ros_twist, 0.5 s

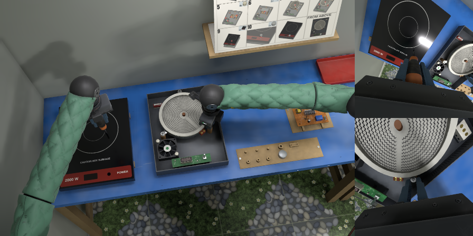R 730 76 76, -1 -1 -100, 74 -67 0, 14. L 770 470 246, 0 0 -100, 15 -99 0, 29. Base. Camera 105 317 1415, 46 -8 -89, -26 -96 -5

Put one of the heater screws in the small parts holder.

right_twist: {linear: {x: 0.000, y: 0.001, z: -0.015}, angular: {x: 0.00, y: 0.00, z: 0.00}}
right_gripper: {position: 0.009}
left_twist: {linear: {x: 0.000, y: 0.000, z: 0.000}, angular: {x: 0.00, y: 0.00, z: 0.00}}
left_gripper: {position: 0.000}
cmd_vel: {linear: {x: 0.000, y: 0.000}, angular: {z: 0.000}}
